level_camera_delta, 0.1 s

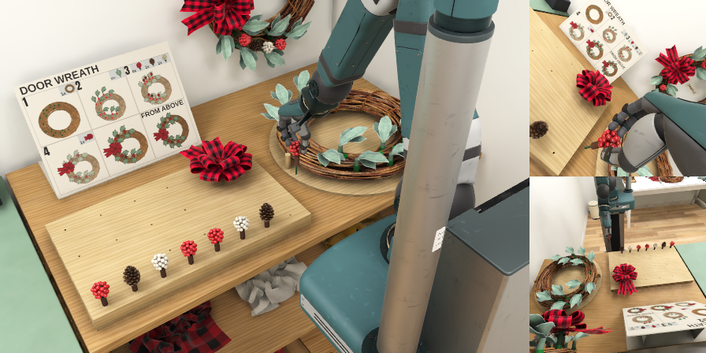R 47 745 1005, 9 99 6, -56 0 83, 26, tips 15 25 124, 25 66 125, 6 66 125. Base. Camera 940, -2 64 77, 100 3 0

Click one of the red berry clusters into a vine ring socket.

R533488540500510499485t505536485i496481493m499482492 B500500500
